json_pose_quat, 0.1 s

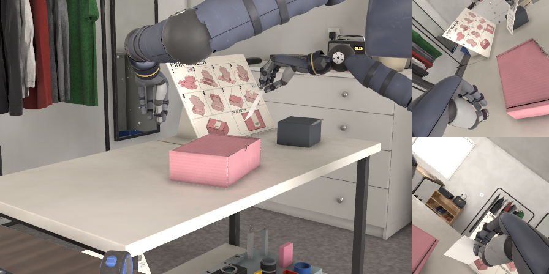R 538 -138 211, 60 18 -78, 74 23 63, 0, tips 15 41 123, 21 52 124, 4 55 124, -13 51 121, -28 52 109. L 605 206 162, 5 -8 -100, -58 81 -10, 4, tips 15 -37 124, 21 -56 125, 4 -56 125, -13 -57 122, -28 -59 110. Base. Camera -440 1198 413, 66 -73 -21, -74 -67 0
{"right": {"position": [0.538, -0.138, 0.211], "rotation": [0.199, 0.561, 0.757, 0.268], "gripper": 0.000, "thumb": [0.015, 0.041, 0.123], "index": [0.021, 0.052, 0.124], "middle": [0.004, 0.055, 0.124], "ring": [-0.013, 0.051, 0.121], "little": [-0.028, 0.052, 0.109]}, "left": {"position": [0.605, 0.206, 0.162], "rotation": [0.013, -0.304, 0.951, -0.048], "gripper": 0.004, "thumb": [0.015, -0.037, 0.124], "index": [0.021, -0.056, 0.125], "middle": [0.004, -0.056, 0.125], "ring": [-0.013, -0.057, 0.122], "little": [-0.028, -0.059, 0.110]}, "base": [0.000, 0.000, 0.000]}

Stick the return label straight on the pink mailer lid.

{"right": {"position": [0.542, -0.085, 0.208], "rotation": [0.209, 0.554, 0.755, 0.283], "thumb": [0.015, 0.043, 0.122], "index": [0.021, 0.049, 0.123], "middle": [0.004, 0.053, 0.124]}, "left": {"gripper": 0.003, "thumb": [0.016, -0.037, 0.124], "middle": [0.004, -0.055, 0.125], "ring": [-0.013, -0.058, 0.122], "little": [-0.028, -0.060, 0.110]}}
